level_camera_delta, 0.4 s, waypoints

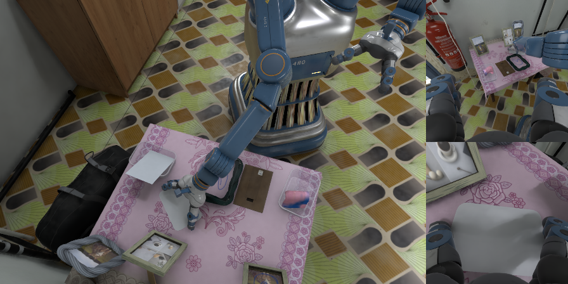R -160 894 265, -62 70 -36, -52 -3 85, 115, tips 0 -79 111, 15 75 115, -12 84 108. L 366 581 526, -63 44 -64, -72 -2 69, 115, tips 0 72 116, 15 -71 117, -15 -71 117. Camera 909, -5 87 48, 100 6 0

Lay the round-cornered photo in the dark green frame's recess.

R501501504501501500498t500511506i500494503m497492505 L500500500
